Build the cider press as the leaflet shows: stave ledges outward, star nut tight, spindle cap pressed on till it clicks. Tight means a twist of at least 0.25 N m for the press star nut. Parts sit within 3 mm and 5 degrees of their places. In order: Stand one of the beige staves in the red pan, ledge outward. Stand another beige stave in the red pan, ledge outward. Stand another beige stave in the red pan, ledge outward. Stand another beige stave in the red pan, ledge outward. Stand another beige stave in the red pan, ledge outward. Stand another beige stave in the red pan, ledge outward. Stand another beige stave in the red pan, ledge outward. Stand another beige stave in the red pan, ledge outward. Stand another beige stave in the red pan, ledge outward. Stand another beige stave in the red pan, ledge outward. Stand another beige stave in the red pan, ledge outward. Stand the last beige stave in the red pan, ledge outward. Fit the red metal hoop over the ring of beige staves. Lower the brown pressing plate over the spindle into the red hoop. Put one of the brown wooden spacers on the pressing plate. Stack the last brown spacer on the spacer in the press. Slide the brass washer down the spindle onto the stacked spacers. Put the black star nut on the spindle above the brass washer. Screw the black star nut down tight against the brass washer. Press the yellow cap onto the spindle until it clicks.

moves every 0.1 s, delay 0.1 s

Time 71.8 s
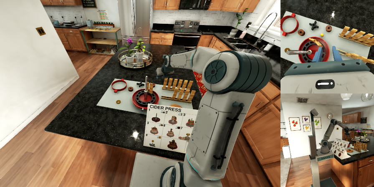C544 R547615410501585553600499501034e555535297 E511544

R526494493500534500500
R526498495500534500500
R526501496499534500500
R526504497499534500500
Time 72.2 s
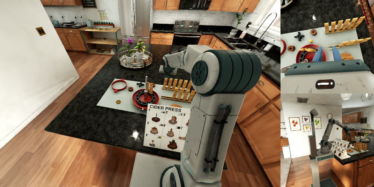C544 R557613408522585548591500458034e546534297 E511544

R525508498500534500500
R525510499500534500500e490512521
R524513500500534500500e492516526
R525516501500534500500
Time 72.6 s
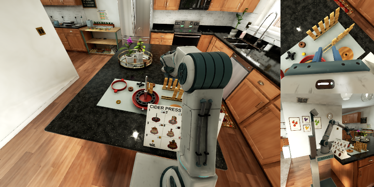C544 R568618407542585531559500419034e541539306 E511544

R523518501500534500500
R523521501500534500500
R523524502500533500500
R522528503500532500500
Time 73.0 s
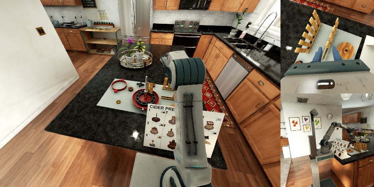C544 R578626407551585507513501401034e539551320 E511544

R519531503501530500500
R513530502501522500500
R508524501500513500500
R503513500
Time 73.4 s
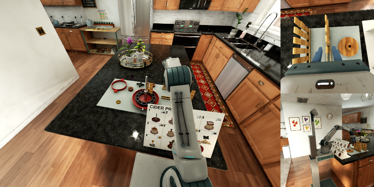C544 R584639408551586490479501402034e540564331 E511544

R501504500
hold
hold
R500508501
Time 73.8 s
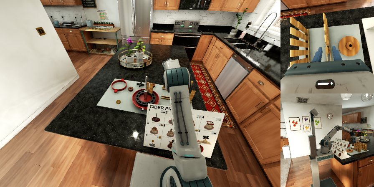C544 R584640409551586490478501402034e540564332 E511544

R501515502
R501517502
R500514501
R500511500
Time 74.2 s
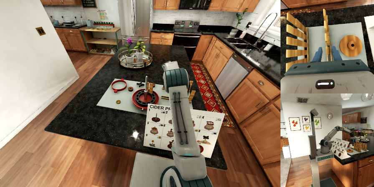C544 R584646409551586490478501402034e540567333 E511544

R500508500
R500505500
hold
R500501499
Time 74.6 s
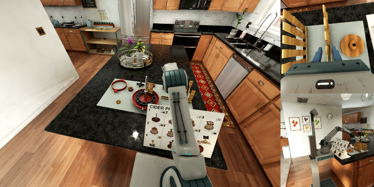C544 R584648409551586490479501402034e540568334 E511544

R500500500500499500466
R500500500
R500500500500500500500
hold
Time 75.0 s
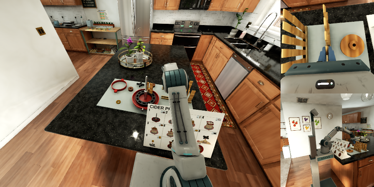C544 R584649409551586490479501402008e540568334 E511544

hold
hold
R500490500
R500480500
R498475500500497500500
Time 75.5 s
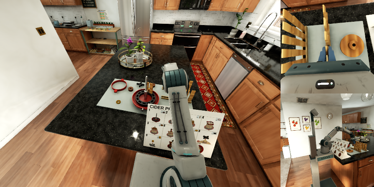C544 R584646409551586490479501402008e540567333 E511544

R495477499500493500500
R487476499500484500500
R480475498500475499500
R476475497500470499500
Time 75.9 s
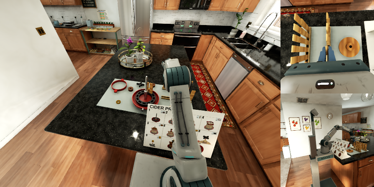C544 R579634409552585502502501400008e537557325 E511544

R474478498500468500500
R473481498500467501500
R472483498499466500500
R471485498500467500500
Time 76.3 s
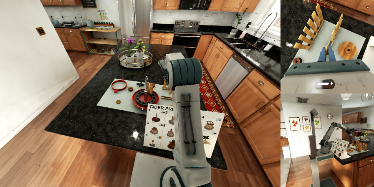C544 R568626408546585526549500413008e537544311 E511544

R472488499500467500500
R472491500500467500500
R472494500500467500500
R470497501500467500500
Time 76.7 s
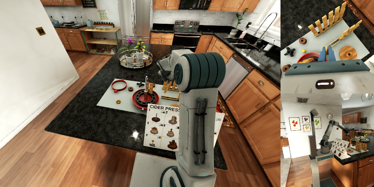C544 R555622408528585545585500447008e542537301 E511544

R470500501500467500500
R471504502500467500500
R471508503499467500500
R470514505499467500500
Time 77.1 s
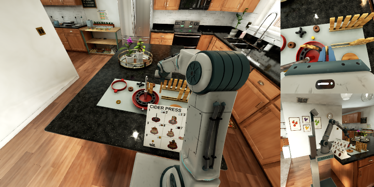C544 R544623409508585553599499487008e549536299 E511544

R472519506500469500500e531512516
R479521505500477501500e526513516
R487519503500486501500e517511514
R493512501500493500500
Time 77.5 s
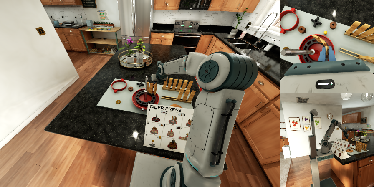C544 R533630411487585551597499526008e559540305 E511544

hold
R500500500
hold
hold
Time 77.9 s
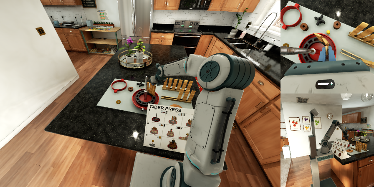C544 R532633411486585551596498529008e560541306 E511544

R501501500
R501502501501500500500
R501504501
R500506500
R500506500
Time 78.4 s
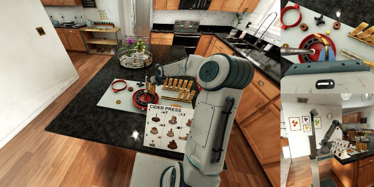C544 R533634411486585551596498529008e559541307 E511544

R501505500
R500505500
R500505499
R500506499
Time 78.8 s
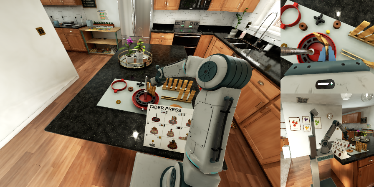C544 R533636411486585551596498529008e559542308 E511544

R500506500
R500506500
R500505500
R500505499
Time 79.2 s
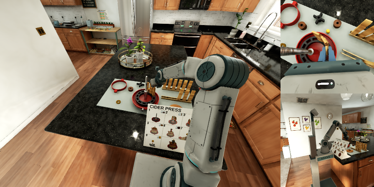C544 R533639411486585552596498529008e559543309 E511544

R500506499
R500506500
hold
hold
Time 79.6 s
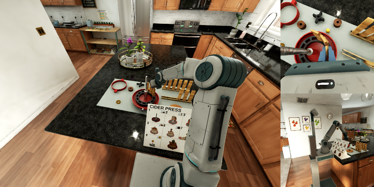C544 R533641411486584552596498529008e559543310 E511544

R500500500500500500514
R500500500500500500510
hold
R500493500
